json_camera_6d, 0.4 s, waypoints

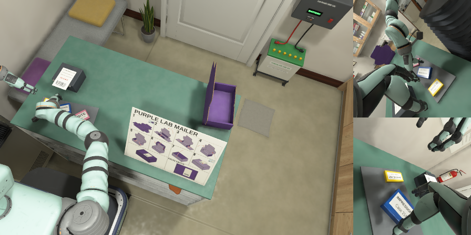R -586 -51 1244, 3 35 94, -27 -90 35, 81, tips 13 -9 104, 18 87 105, 3 88 105. L -699 -130 1152, -3 25 97, -95 -30 4, 61, tips 13 -2 104, 18 -76 106, 3 -76 105. Base. Camera 2101, 8 -38 -92
{"right": {"position": [-0.586, -0.051, 1.244], "rotation": [-0.962, 0.264, -0.072, -0.272, -0.898, 0.346], "gripper": 0.081, "thumb": [0.013, -0.009, 0.104], "index": [0.018, 0.087, 0.105], "middle": [0.003, 0.088, 0.105]}, "left": {"position": [-0.699, -0.130, 1.152], "rotation": [-0.299, 0.921, -0.251, -0.954, -0.297, 0.045], "gripper": 0.061, "thumb": [0.013, -0.002, 0.104], "index": [0.018, -0.076, 0.106], "middle": [0.003, -0.076, 0.105]}, "base": [0.000, 0.000, 0.000]}

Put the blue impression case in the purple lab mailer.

{"right": {"position": [-0.588, -0.041, 1.270], "rotation": [-0.962, 0.263, -0.075, -0.273, -0.898, 0.346], "gripper": 0.075, "thumb": [0.013, -0.004, 0.105], "index": [0.018, 0.084, 0.105], "middle": [0.003, 0.084, 0.105]}, "left": {"position": [-0.699, -0.131, 1.152], "rotation": [-0.299, 0.921, -0.251, -0.954, -0.297, 0.045], "gripper": 0.061, "thumb": [0.013, -0.003, 0.104], "index": [0.018, -0.075, 0.105], "middle": [0.003, -0.075, 0.105]}, "base": [0.000, 0.001, 0.000]}
